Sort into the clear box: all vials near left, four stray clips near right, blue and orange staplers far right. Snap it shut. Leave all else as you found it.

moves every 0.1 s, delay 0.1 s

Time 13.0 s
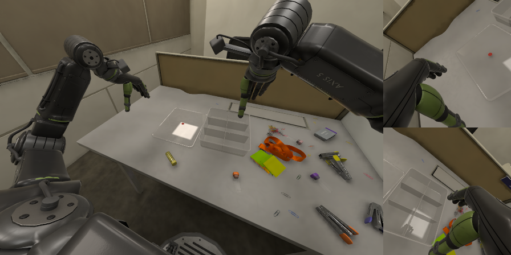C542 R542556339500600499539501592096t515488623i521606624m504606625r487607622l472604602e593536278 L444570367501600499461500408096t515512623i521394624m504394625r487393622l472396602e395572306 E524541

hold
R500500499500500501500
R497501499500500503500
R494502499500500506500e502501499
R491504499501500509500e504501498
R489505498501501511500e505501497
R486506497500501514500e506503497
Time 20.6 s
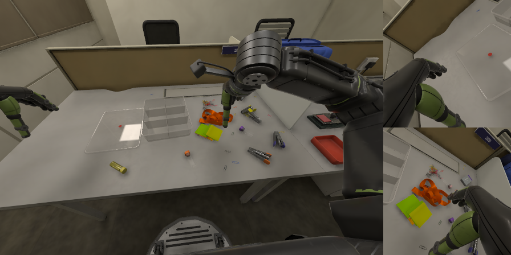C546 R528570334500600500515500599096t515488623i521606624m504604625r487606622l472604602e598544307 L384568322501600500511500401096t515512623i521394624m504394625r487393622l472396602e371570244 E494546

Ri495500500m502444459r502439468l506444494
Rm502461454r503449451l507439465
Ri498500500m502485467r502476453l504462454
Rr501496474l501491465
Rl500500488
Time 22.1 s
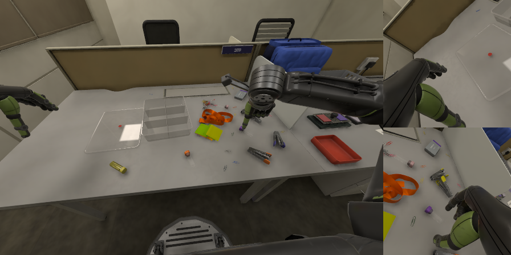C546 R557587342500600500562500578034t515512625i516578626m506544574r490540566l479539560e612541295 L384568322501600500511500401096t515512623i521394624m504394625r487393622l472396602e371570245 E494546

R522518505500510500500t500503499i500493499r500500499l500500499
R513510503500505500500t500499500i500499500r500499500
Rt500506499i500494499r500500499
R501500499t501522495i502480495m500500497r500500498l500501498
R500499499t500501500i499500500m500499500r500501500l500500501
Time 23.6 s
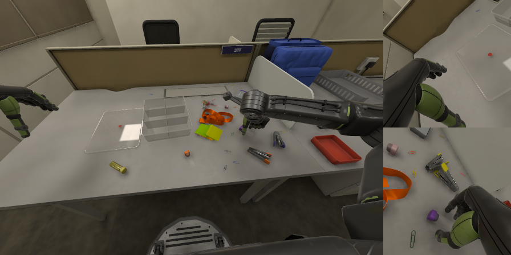C546 R562606348500600500573500568024t515520625i515574626m506544575r490540566l478539560e612551297 L384568322501600500511500401096t515512623i521394624m504394625r487393622l472396602e371570245 E494546

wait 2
R501500500
R501502500
R501504499
R500504499
R500504499
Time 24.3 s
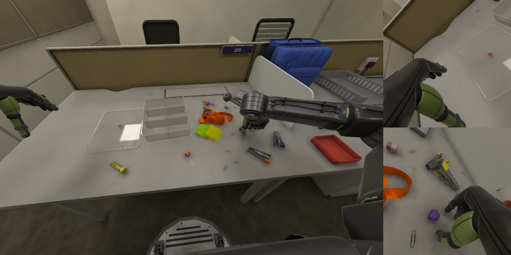C546 R563608348500600500573500568024t515520625i515574626m506544575r490540566l478539560e612551297 L384568322501600500511500401096t515512623i521394624m504394625r487393622l472396602e371570245 E494546

R500504500
R501504500
R501499499
hold
hold
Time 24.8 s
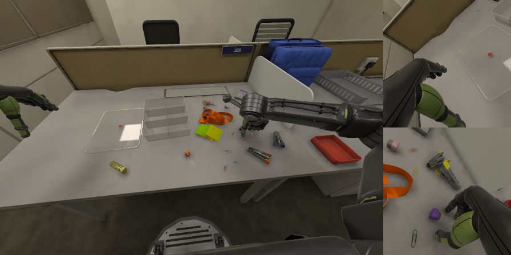C546 R562608348500600500573500568024t515520624i515574626m506544575r490540566l478539560e612552297 L384568322501600500511500401096t515512623i521394624m504394625r487393622l472396602e371570245 E494546

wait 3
Rt500506500i500493500
hold
Rt500506500i500493500
Rt500505500i501493500
Rt500504500i501493500
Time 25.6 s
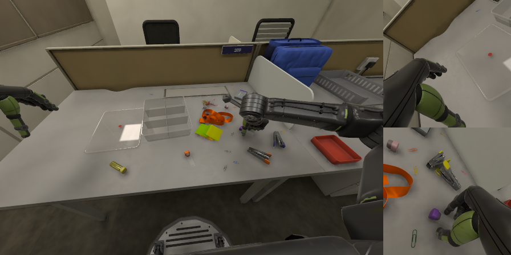C546 R562608348500600500573500568015t515526625i515567626m506544575r490540566l478539560e612552297 L384568322501600500511500401096t515512623i521394624m504394625r487393622l472396602e371570245 E494546

Rt500505500i501493500
Rt499505500i500493500
Rt499505500i500493500
Rt500503499i500494498m500500499
Rt501507497i501491496m500500497r500500498l501500498
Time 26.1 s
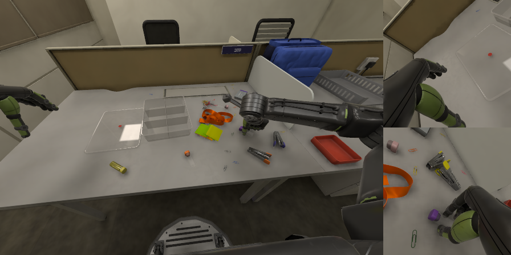C546 R562608348500600500573499568007t515530625i515560627m506544575r490540566l478539560e612552297 L384568322501600500511500401096t515512623i521394624m504394625r487393622l472396602e371570245 E494546

Rt502512496i502487495r500500497
Rt502513496i502489496m500500497l501501497
R500496500i502489496m500500497r500500497
R498483499500499500500t501513497m500500497r500500497l501500497
R494467499500495500500t501512497m500500497r500500497l500500498
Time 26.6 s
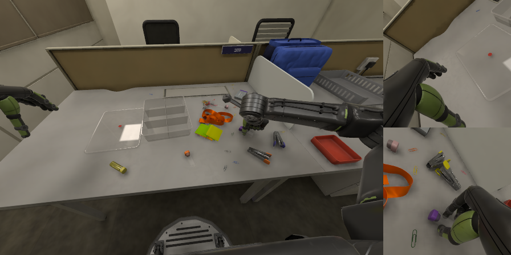C546 R562607348500600500573500568006t515530624i516559626m506544570r490540562l479540556e612551297 L384568322501600500511500401096t515512623i521394624m504394625r487393622l472396602e371570245 E494546

R487455499500485500500
R478452499500475500500m500500497r500500497l500500498
R466462499500469500500e496482501
R455475500500467500500
R452487500499466500500m500500497r500501498l500501498
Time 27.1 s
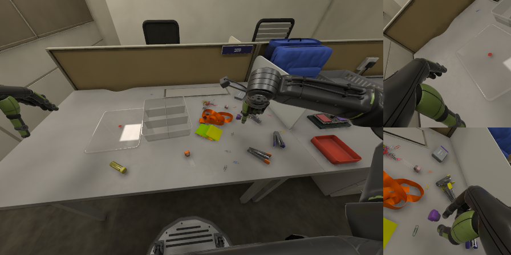C546 R552588348500600500546499589006t515530624i516559626m506544566r490540559l479540553e611544296 L384568322501600500511500401096t515512623i521394624m504394625r487393622l472396602e371570245 E494546

R453494500499465500500
R456498499500466501500
R458500499500466501500m500501498r499501499l500501499e489501509
R459501499500466501500e489501509
R458500500500465501500e486503511
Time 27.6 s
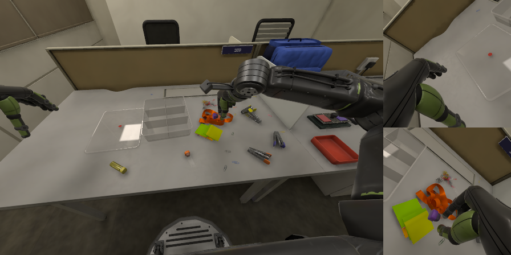C546 R527584348501600500484500599007t515530624i516559626m507544563r490541557l478541551e605542302 L384568322501600500511500401096t515512623i521394624m504394625r487393622l472396602e371570244 E494546

R459500499500465501500r500502499e485506512
R459500499500466501500e481506514
R459500500500466501500e478506515
R458500500500466501500
R456500499500465501500
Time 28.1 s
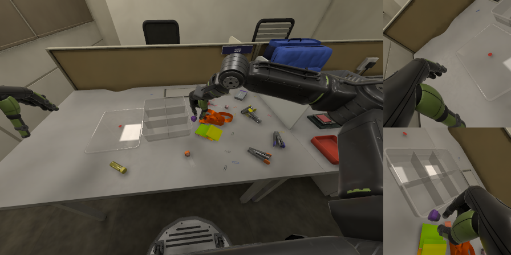C546 R504584347501600500428500569007t515530624i516559626m507545562r490543556l478541551e595544309 L384568322501600500511500401096t515512623i521394624m504394625r487393622l472396602e371570244 E494546

R455500499500465501500
R452501499500465500500
R450502499500466500500
R449505498500469501500
R453509499500474501500e442508506
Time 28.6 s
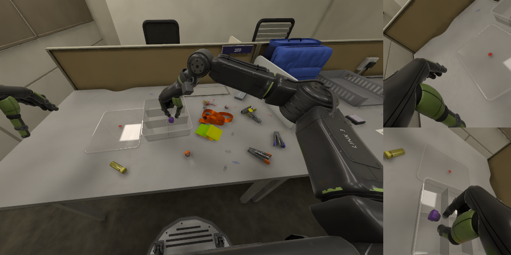C547 R478585347501600499401501511007t515530624i516559626m507545562r490543556l478541551e570550319 L384568322501600500511500401096t515512623i521394624m504394625r487393622l472396602e371570244 E494546

R464511499501481500500
R476510499501488500500
R489506499501494501500
hold
hold
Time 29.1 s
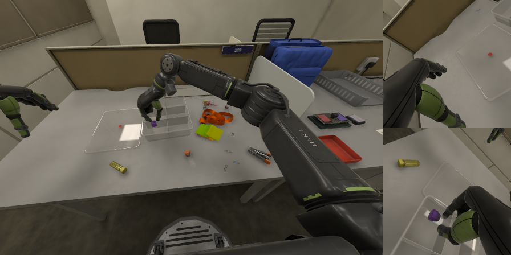C547 R461590346500600500402500479007t515530624i516559626m507545562r490543556l478541551e549553320 L385568322501600500511500401096t515512623i521394624m504394625r487393622l472396602e371570245 E494546

hold
R503510497
R504521496
R503527498500501500500
R502528499
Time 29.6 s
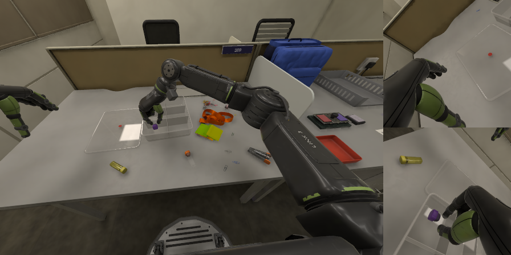C547 R461595346500600500402500479007t515530624i516559626m507545562r490543556l478541551e551556320 L385568322501600500511500401096t515512623i521394624m504394625r487393622l472396602e371570245 E494546

R501524499
R501518499
R501509499t502513497
hold
hold
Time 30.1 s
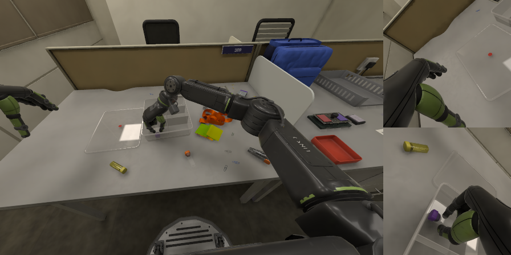C547 R462606345500600500402500480007t515530624i516559626m507545562r490543556l478541551e551563319 L384568322501600500511500401096t515512623i521394624m504394625r487393622l472396602e371570244 E494546

hold
hold
Rt501509497i501491497
Rt500503499i500497499
Rt500499500i500501500
Rt500497500i500503500
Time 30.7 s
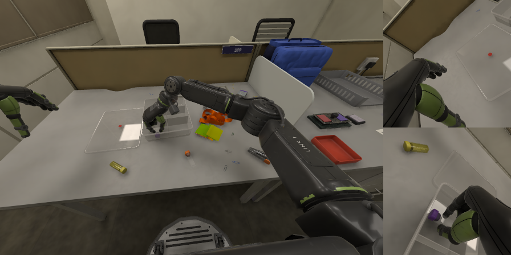C547 R462606345500600500402500480008t516530624i516560626m507545562r490543556l478541551e551563319 L384568322501600500511500401096t515512623i521394624m504394625r487393622l472396602e371570244 E494546

Rt500495500i500505500
Rt500495500i499507500m500499505r500498504l500499504
Rt500499500i500505500m500499504l500499503
Ri500502500m500499508r500498507l501498506
R501496499t500502500m500500505r500500504l500500503e498494501
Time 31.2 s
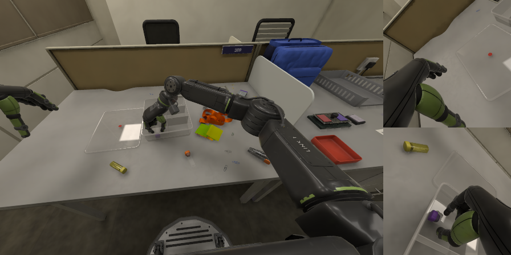C547 R462606345500600500402500480016t515525624i515567626m507544566r490541559l478541554e551563319 L384568322501600500511500401096t515512623i521394624m504394625r487393622l472396602e371570245 E494546

R501483499r500500502l500500503
R502468500500502500500m500500502r500500502l500500502
R507456502500507500500m500500502r500500502
R515451507500514500500r500500502
R533463517500523500500m500500502r500500502l501500501e532475499
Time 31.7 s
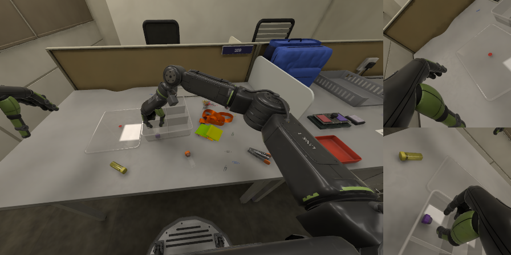C547 R463595346500600500401500485014t515526624i516567626m507544572r490541564l478540558e553556320 L384568322501600500511500401096t515512623i521394624m504394625r487393622l472396602e371570244 E494546

R548480525500531500500e546481496
R553492527500534500500m499500502r500499501e548486493
R549496525500535501500
R545499523500535500500m500500501
R543500522500535500500l500499501
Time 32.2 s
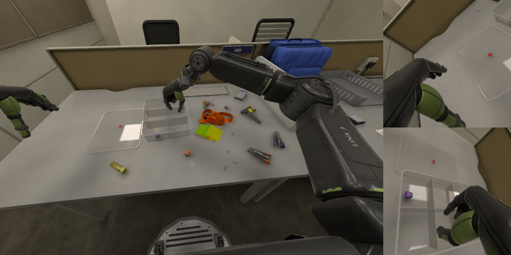C547 R485584359500600500408500539014t515526624i516567626m506544574r490540566l479540559e575547317 L384568322501600500511500401096t515512623i521394624m504394625r487393622l472396602e371570244 E494546

R542499522500535500500
R542498521500535500500
R542498521500535500500
R542499521501535500500e509489494
R542499522500534499500
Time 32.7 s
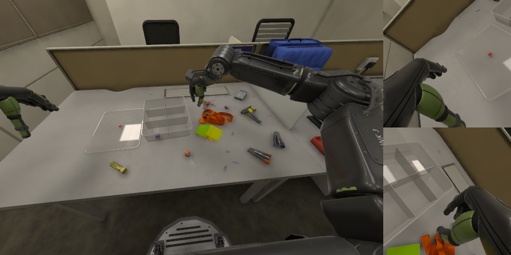C547 R507584371500600500451500587014t515526624i516567626m507544574r490540566l479539560e587543313 L384568322501600500511500401096t515512623i521394624m504394625r487393622l472396602e371570244 E494546

R544499523500534499500
R547501524500535500500
R549504525501534500500
R548509524500531500500
R543514522500526500500e496504503
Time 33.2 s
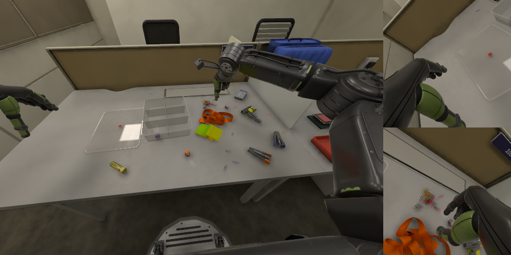C547 R532585385500600500513500599014t515526624i516567626m507544574r490540566l479539560e589540311 L384568322501600500511500401096t515512623i521394624m504394625r487393622l472396602e371570244 E494546

R533517517500519499500
R522516511501512499500
R511510504
R504502500500502500500
R501499499
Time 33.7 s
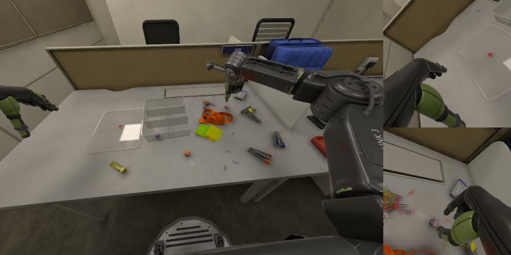C547 R547593393500600500543500590014t515526624i516567626m507544574r490540566l479539560e588544312 L384568322501600500511500401096t515512623i521394624m504394625r487393622l472396602e371570244 E494546

hold
R500500500t499497500i499503500
R496507504
R491517509t500498500
R491525509
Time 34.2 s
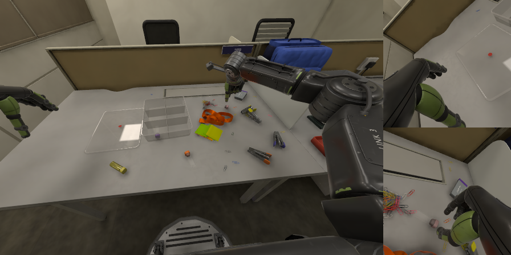C547 R545595394500600500544500590017t515524624i515569626m507544575r490540566l479539560e585546314 L384568322501600500511500401096t515512623i521394624m504394625r487393622l472396602e371570244 E494546

R493527507501499500500
R497524503
R500518500
R501508499
R501502499
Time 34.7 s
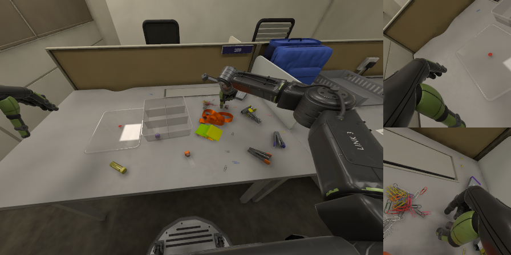C547 R543608397500600500543500590018t515524624i515570626m507544575r490540566l479539560e582552315 L384568322501600500511500401096t515512623i521394624m504394625r487393622l472396602e371570244 E494546

hold
hold
Rt500506500i501493500
hold
Rt500506500i501493500
Rt500505500i500493500
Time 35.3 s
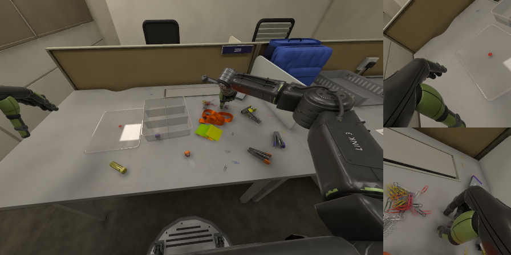C547 R543608397500600500543500590009t515529624i516563626m507544574r490540566l479539560e582552315 L384568322501600500511500401096t515512623i521394624m504394625r487393622l472396602e371570244 E494546

Rt500504500i500494500
Rt500501499i500497499
Rt500506498i501494497m500500499r500500499l500501499
Rt501510497i502490496m500500497r500500497l501500497
Rt501513496i502489496
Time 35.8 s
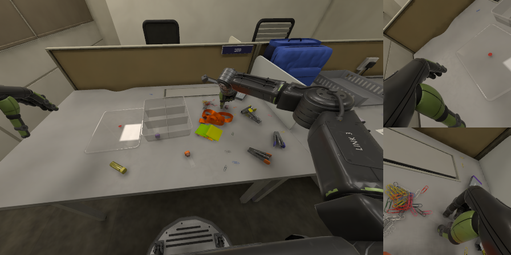C547 R543608397500600500543500590007t515530624i516560625m507544574r490540565l479539559e582552315 L384568322501600500511500401096t515512623i521394624m504394625r487393622l472396602e371570244 E494546

Rm500500497r500500497l501500497
R500491498500499500500m500500497r500500497l501500497e500494500
R498477497500498500500t501511497m500500497e500485499
R493462495499491500500m500500497r500500497l500500498
R487452490498481501500m500500497r500500497l500500498
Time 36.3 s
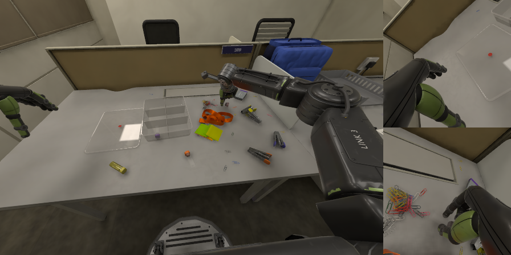C547 R541599396500600500537500593006t515531624i516560625m507544569r490540560l479539555e583546315 L384568321501600500511499401096t515512623i521394624m504394625r487393622l472396602e371570244 E494546

R478455485497474501500
R467468478496470501500m500500497r500501498l500501498
R461482475496468500500
R461491475496467500500m500500497e499497500
R462497476496468500500r499501499l500501499e495499502
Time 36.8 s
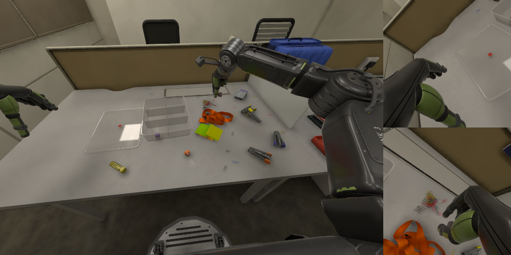C547 R526584386502600494489506599006t515531624i516560625m507544565r491540558l479540552e586541313 L384568322501600500511500401096t515512623i521394624m504394625r487393622l472396602e371570245 E494546

R463498476496468500500
R464500476496468499500m500501499r499501499l500501499
R464499477497467498500
R464499477497467498500
R465499476497468498500r500502499l500501500
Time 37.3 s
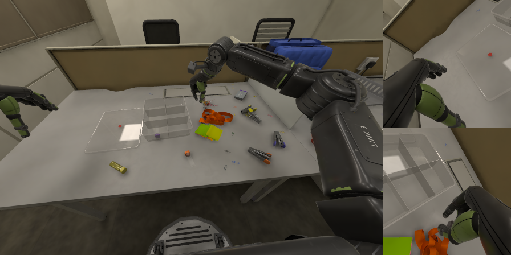C547 R504584372510599491430514570006t515531624i516560625m507545563r490541556l478541551e578543316 L384568322501600500511500401096t515512623i521394624m504394625r487393622l472396602e371570244 E494546

R464500475498468498500e474501507
R463499474498467497500
R461499474498468497500
R458501472499468497500
R458503471499469497500
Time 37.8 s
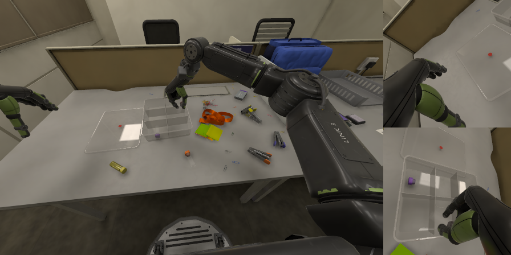C547 R485584359519598495405520523006t515531624i516560625m507545563r490543556l478542551e564544319 L384568322501600500511500401096t515512623i521394624m504394625r487393622l472396602e371570244 E494546

R458505471500472497500
R463507474500478498500
R472509480500485498500e470502497
R483507487500491499500e482500497
hold
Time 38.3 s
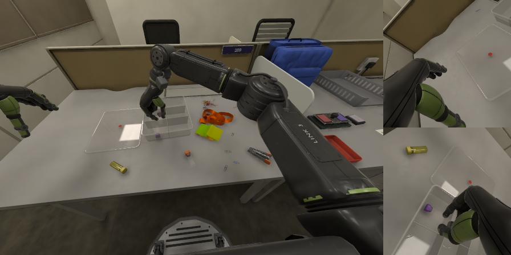C547 R466588347524597504405525482006t515531624i516560625m507545563r490543556l478542551e544546319 L385568322501600500511500401096t515512623i521394624m504394625r487393622l472396602e371570245 E494546

hold
hold
hold
R500513499
R500526498
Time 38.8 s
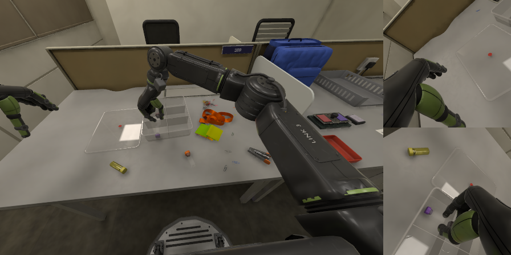C547 R465589346524597505405524481006t515531624i516560625m507545563r490543556l478542551e543546318 L385568322501600500511500401096t515512623i521394624m504394625r487393622l472396602e371570245 E494546

R501528499
R501522499
R501512499
R501503499
hold
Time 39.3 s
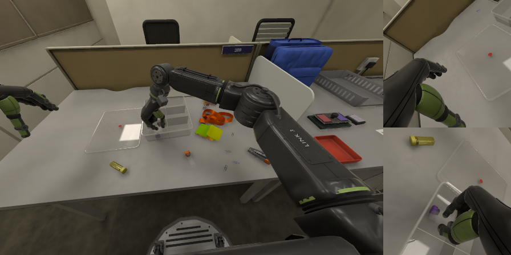C547 R465601346524597504405524481006t515531624i516560625m507545563r490543556l478542551e543553319 L385568322501600500511500401096t515512623i521394624m504394625r487393622l472396602e371570245 E494546

hold
Le498494495
Le494483485
Le493478481
Le495480484
L502499499e496481485
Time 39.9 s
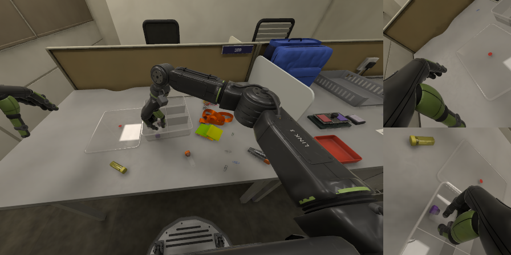C547 R465601346524597504405524481006t515531624i516560625m507545563r490543556l478542551e544553319 L384568322500600500511500401096t515512623i521394624m504394625r487393622l472396602e369564240 E494546

Le497483488
L501499499e497486489
Le498489492
Le499491494
Rt502511497
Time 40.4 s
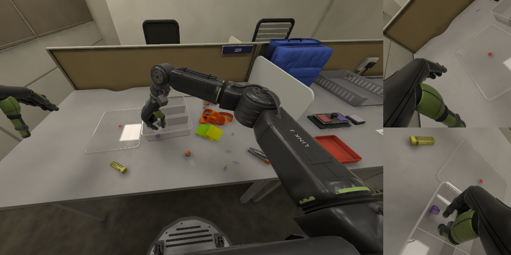C547 R465601346524597504405524481006t515531624i516560625m507545563r490543556l478542551e544553319 L385568322500600500511500401096t515512623i521394624m504394625r487393622l472396602e368557234 E494546

hold
L501500499
hold
hold
hold
L501499499500500499500
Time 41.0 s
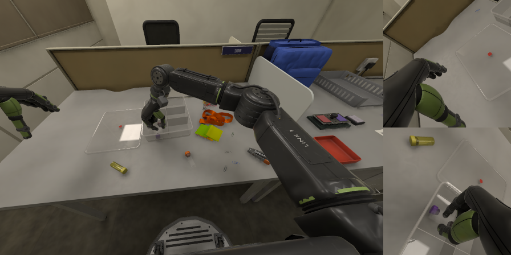C547 R465601346524597504405524481006t516531624i516560625m507545563r490543556l478542551e544554319 L384569322501600500511500401096t515512623i521394624m504394625r487393622l472396602e368556233 E494546

Le499494498
Le499493498
Le500494498
Le499495499
Le499495499
L502499500
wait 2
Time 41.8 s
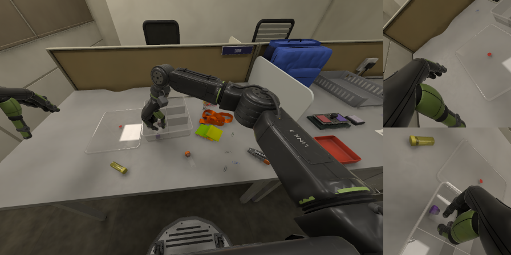C547 R465601346524597504405524481006t516531624i516560625m507545563r490543556l478542551e544554319 L385569322502600500511500401096t515512623i521394624m504394625r487393622l472396602e368556233 E494546

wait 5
Li499500500m500508500r500503501
Li497500500m500530494r500525500l501510505
Li495500500m501553474r501555484l504540505
Li495500500m502551453r502559458l507562483
Lm502530457r502538446l506552457
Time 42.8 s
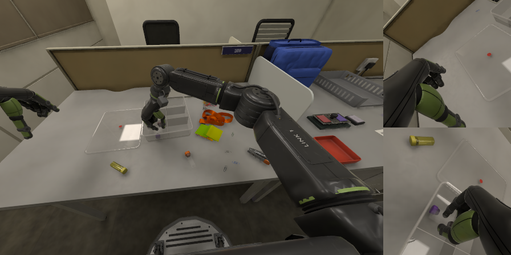C547 R465601346524597504405524481006t516531624i516560625m507545563r490543556l478542551e544554319 L385569322502600500511500401081t515512623i517395624m505438610r488436614l474423610e368556233 E494546

Lm501509475r502512462l503524456
Ll500502473
Ll500500493
Lr500500499l501500498
Ll501500498
Ll500500498
Ll500500499
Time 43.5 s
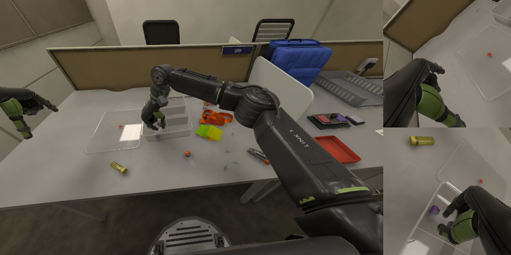C547 R465601346524597504405524481006t516531624i516560625m507545563r490543556l478542551e544554319 L385569322502600500511500401072t515512623i515395624m506456575r490460567l479461560e368556233 E494546

Rt501506498i501494498 L508500498500502500500t500490502i500516502
Rt500501500i500499500 L522502497500504500500t500488502i500517502l500499500
R501492499t500498500i500502500 L538504497500508500500t500487501i500515501
R501479499t500496500i500504500 L552506496500513500500t500490500i500511500
R507467499500504501500 L561508495500517500500t500491500i500511500
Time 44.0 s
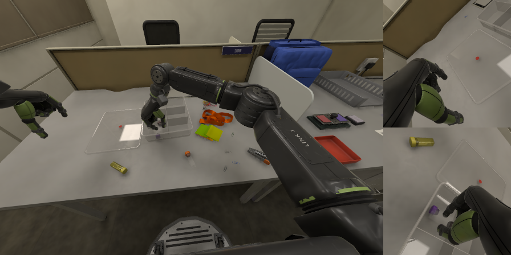C547 R465599346524597504405524481009t516529624i516562626m507545563r490543556l478542551e544553319 L396571321502600500502500400050t515499625i515412626m506456575r490460567l479461560e368557234 E494546

R520461497500509502500i500503500m500500501 L566510495500520500500t500490500i500511500
R538464496500515502500i499502500m500499505r500499502l500500503 L568510495500523500500t500490500i500504500
R554475494500519503500i499502500m500498507r500498506l501498505e563487498 L569509495500525500500t500491500i500505500
R564484493500523504500m500498505r500499504l501497506e574491492 L569509495500527500500t500491500e514513542
R567490492500525504500m500498504r500499506l500499503e576496484 L568509495500527500500t500495499i501511498m500500499r500500499l500500499e518513544
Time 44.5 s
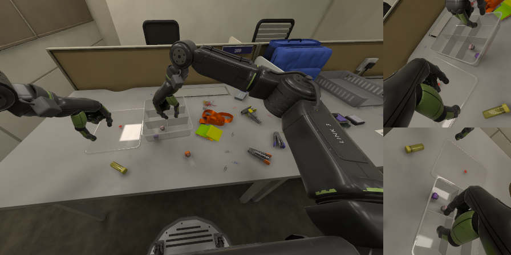C547 R483583344520598499402520505013t516527624i515566625m507543568r490541560l478541555e562545319 L432576319501600500462500408030t515485625i515424626m506456575r490460567l479461560e372563250 E494546

R566491491501527505500m499499503r500499505l500500502 L567509495500527500500t500499500i500502500m501500500e523513546
R566492491501529505500t499500500l500500502 L567509495501526500500t501490498i501510498m500500499
R566492491502530504500m500501502 L567510495501525499500t500499500i499496501m500500501
R567492491502530504500r500500501 L567512495500524499500l501500500
R567492491502529503500m500501502 L563514495500521500500i499494501
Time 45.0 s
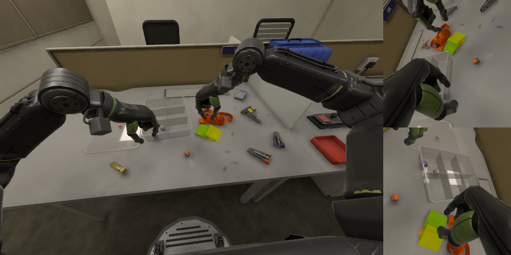C547 R522578339508600494420509560013t515527624i515567625m507542572r490540565l478540559e607545301 L472583318500600500420500441021t515478624i515429626m506456575r490460566l479461559e390571281 E494546

R566492491503528503500l501500501e545500451 L555517496501516500500
R565491491503527503500 L543519497501512499500
R565491490503526502500m500501501l501499501 L530519497500508499500
R561492491503522501500 L518514498500505499500
R554493492502517500500 L507507499
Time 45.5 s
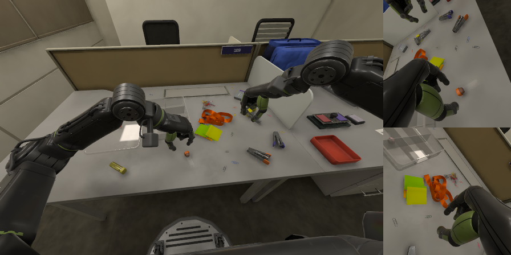C547 R554575336500600498455502589013t515527624i515567625m506543574r490540566l479539560e625547278 L493592316500600500409500458024t515480624i515427626m506456575r490460566l479461559e403576292 E494546

R544494494501513500500
R533494495501509500500
R522496496500505499500
R510498498500502499500
hold
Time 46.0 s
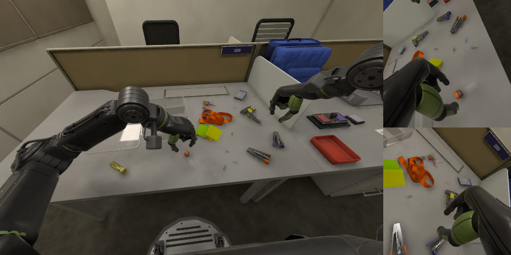C546 R573573334500600500472500596013t515527624i515567625m506544574r490540566l479539560e632551261 L494593317500600500409500459024t515480624i515427626m506456575r490460566l479461559e404577292 E494546

L499499499
hold
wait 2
R497498500 L499498499
hold
hold
